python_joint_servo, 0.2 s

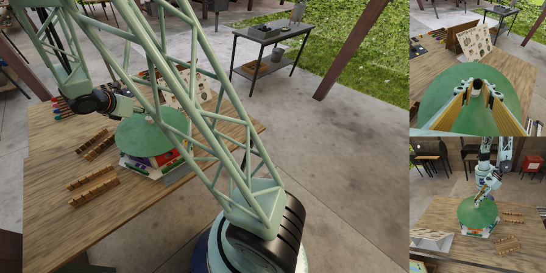R joints -20 33 122 -77 45 144, 747 16 321, 38 -60 -71, -84 -54 1, 29. Torso joints 160. Base. Camera 43 163 848, 53 -40 -74, -61 -80 0
arm.servo_j([-0.352, 0.573, 2.138, -1.340, 0.785, 2.518])
arm.gripper.move(0.029)
torso.move(0.160)
base.move(0.000, 0.000, 0.000)

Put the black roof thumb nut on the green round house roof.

arm.servo_j([-0.353, 0.582, 2.136, -1.359, 0.780, 2.537])
arm.gripper.move(0.000)
